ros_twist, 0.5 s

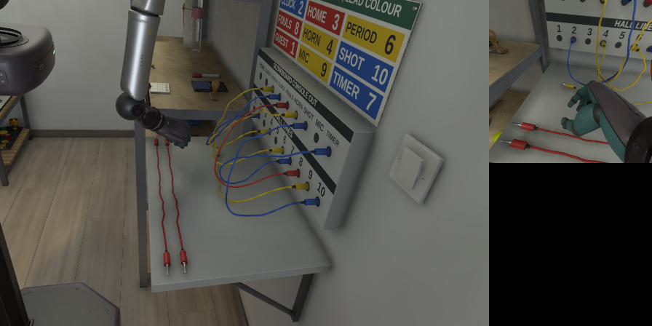R 462 204 70, 13 53 -84, 99 -14 6, 14, tips 15 27 124, 15 67 125, 6 44 74, -10 40 66, -21 39 60. Base. Camera 350 -807 607, 28 81 -51, 96 -25 13

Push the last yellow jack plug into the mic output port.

twist: {linear: {x: 0.133, y: 0.000, z: -0.033}, angular: {x: 0.05, y: 0.06, z: -0.06}}
gripper: {position: 0.014}
thumb: {thumb_x: 0.000, thumb_y: 0.000, thumb_z: 0.000}
index: {index_x: 0.000, index_y: 0.000, index_z: 0.000}
middle: {middle_x: 0.000, middle_y: 0.000, middle_z: 0.000}
ring: {ring_x: 0.000, ring_y: 0.000, ring_z: 0.000}
little: {little_x: 0.000, little_y: 0.000, little_z: 0.000}
cmd_vel: {linear: {x: 0.000, y: 0.000}, angular: {z: 0.000}}
